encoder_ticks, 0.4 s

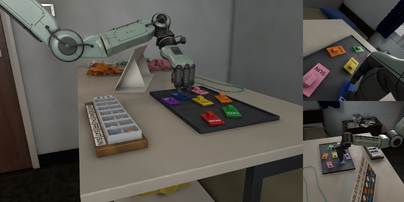R joints -10 34 72 -38 -100 77, 720 -16 33, 0 0 -100, 24 -97 0, 9, tips 20 36 149, 21 76 151, 8 53 89, -13 49 80. Torso joints 623. Base. Camera 448 -745 230, 20 94 -29, 98 -22 -3
1940,2439,2866,1619,909,2920,9,20,36,149,21,76,151,8,53,89,-13,49,80,623,0,0,2048

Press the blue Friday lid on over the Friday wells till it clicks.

1941,2440,2882,1621,897,2906,0,20,43,147,22,67,148,8,52,86,-13,49,76,623,0,0,2048
